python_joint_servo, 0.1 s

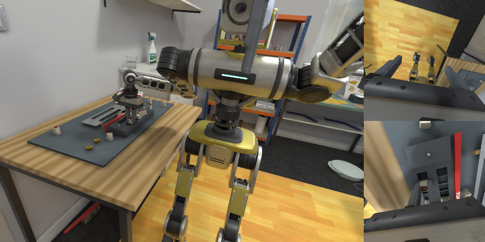R joints -59 -5 80 134 -121 103 -52, -43 -449 67, 0 0 -100, -1 -100 0, 17. L joints 141 11 -121 63 141 -101 42, 458 83 464, 0 0 -100, 0 -100 0, 110. Torso joints 406. Base. Camera 698 18 491, -87 -24 -43, -31 95 9
right.servo_j([-1.029, -0.090, 1.399, 2.335, -2.113, 1.790, -0.902])
right.gripper.move(0.017)
left.servo_j([2.468, 0.194, -2.107, 1.095, 2.469, -1.755, 0.739])
left.gripper.move(0.110)
torso.move(0.406)
base.move(0.000, 0.000, 0.000)

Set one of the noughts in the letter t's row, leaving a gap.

right.servo_j([-1.015, -0.093, 1.407, 2.336, -2.121, 1.802, -0.910])
right.gripper.move(0.013)
